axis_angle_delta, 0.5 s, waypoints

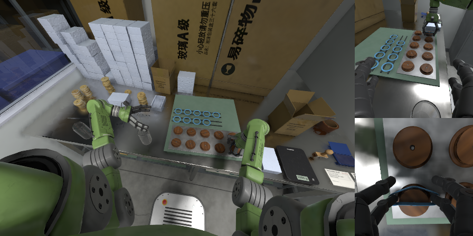R 465 -300 798, 0 13 -99, 100 0 1, 59, tips 19 -37 147, 18 38 147, -18 38 147, -18 -38 147. L 504 239 978, 15 -90 -40, -99 -17 -1, 126, tips 19 73 146, 18 -73 147, -18 -73 147, -18 73 147. Base. Camera 107 10 1523, 61 8 -79, 13 -99 0

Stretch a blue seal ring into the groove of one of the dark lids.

right position: 0.0 -2.8 0.4; rotation: 1.00 0.04 -0.01 3.9; gripper: 5.9; thumb: 0.0 0.0 0.0; middle: 0.0 0.5 0.0; ring: 0.0 -0.6 0.0
left position: 0.0 0.0 0.0; thumb: 0.0 0.0 0.0; index: 0.0 0.0 0.0; middle: 0.0 0.0 0.0; ring: 0.0 0.0 0.0
base: 0.0 0.0 0.0
